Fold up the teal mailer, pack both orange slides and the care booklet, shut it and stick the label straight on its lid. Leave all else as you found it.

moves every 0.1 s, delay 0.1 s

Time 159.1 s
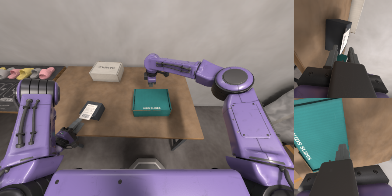C553 R506627375500598520497480598000e567558309 L394648318519526595505403525030e410564304 E500553

L503505521
L503504516
L502503510
hold
hold
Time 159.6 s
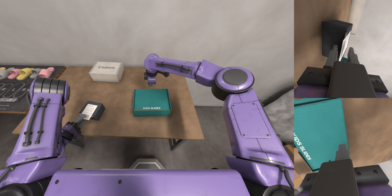C553 R506628375500598520497480598000e567558308 L395650326519526595505403526030e417565307 E500553

hold
L500499500500500500470
hold
hold
hold
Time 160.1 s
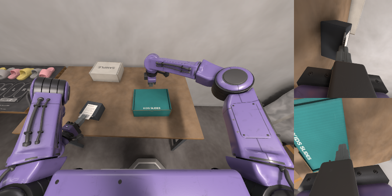C553 R506627376500598521497479598000e567558309 L395649326519525595505403525000e417565307 E500553

L500503499
L499498496
L499492494
L498484490
L498477487
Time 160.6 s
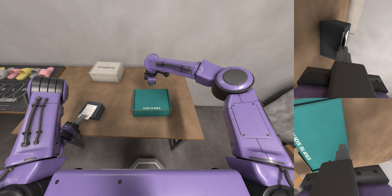C553 R506628375500598520497480598000e567558308 L395647325519526595505403525000e417564306 E500553

L498469486
L497464485e494465489
L497461485e492459484
L498463485
L499474489
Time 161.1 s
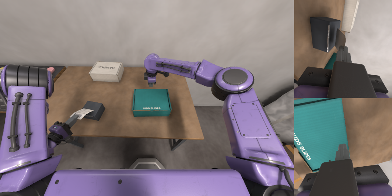C553 R506628375500598520497480598000e567558308 L394633318518526595505404526000e415551302 E500553

hold
R500500500
hold
hold
L521505514500499500500
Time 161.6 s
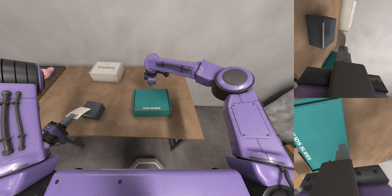C553 R506628375500598520497480598000e567558308 L394628316519526595505404526000e415544299 E500553

L542510528500498500500
L559515539500497500500
L562515540500497501500
L562515538500496500500
L562513536500496500500
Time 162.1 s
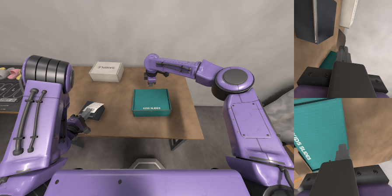C553 R506628375500598520497480598000e566558308 L413633330515526595505403525000e433546304 E500553

L564509533500496500500
L567504529500497500500
L570498523499497500500
L571493519500497500500
L571490516500497500500
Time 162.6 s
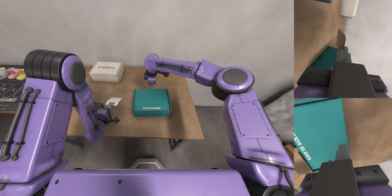C553 R506628375500598520497480598000e567558308 L444636344509526596503403526000e445539301 E500553

L571489515500497500500
L571490515500497500500
L572490515500497500500
L572491515500497499500
L572490515500497499500e516512503
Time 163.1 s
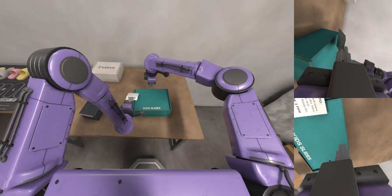C553 R506627375500598520497480598000e567558308 L476631351504526597502403525000e451536298 E500553

L571490515500497500500e514517506
L567493514500497500500e511524510
L549505510500498500500e509531512
L529519505e504536514
L511527498500500500500e500534513
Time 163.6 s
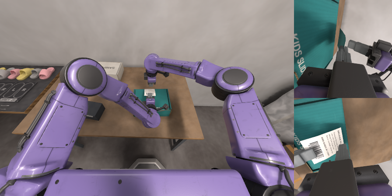C553 R506627375500598520497480598000e567558308 L505630357499526597500403526000e457545301 E500553

L502526494e498530511
L499523491e500524507
R500503500 L499521490e501521505
R501517501 L500515492e501514503
R501533502500501501500 L500507496e499507502
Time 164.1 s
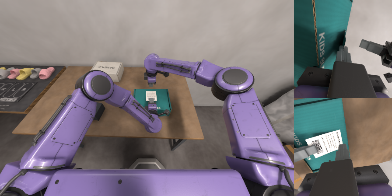C553 R506629376500598521497479598000e567559309 L506641354499526597500403526000e458559306 E500553

R501542501
R501540501501502500500
R501530501501501500500
R501521500
R500510500
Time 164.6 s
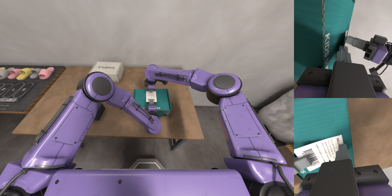C553 R506644376500598521499479598000e565565310 L506642353499526597500403526000e458560306 E500553

hold
hold
L501498499
L502496499
hold
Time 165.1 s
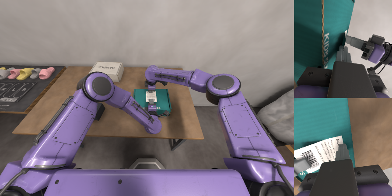C553 R506645376499598521499479598000e565566310 L506641354499526597500403526000e458559306 E500553

L502498496500500500511
L502499485
L501499473e501501500
L500499463e502502500
L499500456e504506500
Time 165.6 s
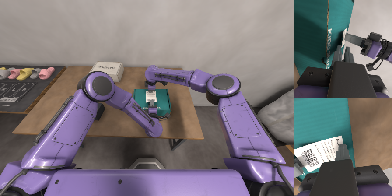C552 R506645376499598521499479598000e565566310 L507641348499526597500403526011e459559306 E500553

L500500451e511507498
L501504453e511513499
L501519470500500500503e504530503
L500535490500500500497e496545506
L499532506e491539506
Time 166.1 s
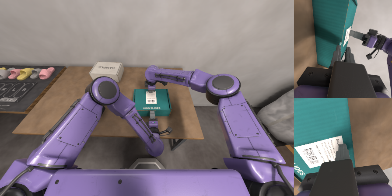C552 R506645377499598521499479598000e565566311 L507644329499526597500403526014e461564306 E500553

L499518513500500500492
L500506515
R500504499 L499502515
R500505492 L500501510
R500505483
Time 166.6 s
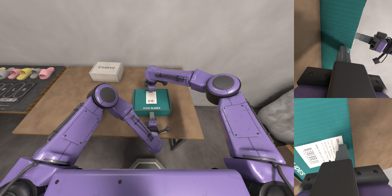C553 R506645376499598521499479598000e565566310 L507651334499526597500403526000e458575308 E500553

R501506475e513493498 L500500502
R501506471e514494498
R501506472e513496498
R501507472
R500507472
